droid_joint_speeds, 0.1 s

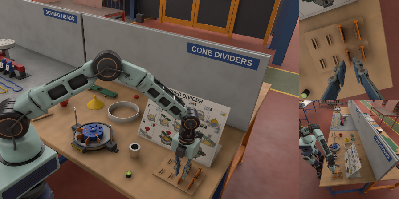R joints 40 56 -15 75 16 51 -59, 422 -461 922, -1 0 -100, 0 -100 0, 23. Torso joints 448. Base. Camera -275 -724 1714, 72 46 -52, 56 -83 5

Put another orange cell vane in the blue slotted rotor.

[0.08, 0.13, 0.10, 0.02, 0.06, -0.19, -0.08, 0.83, 0.001, 0.000, 0.000, 0.00]
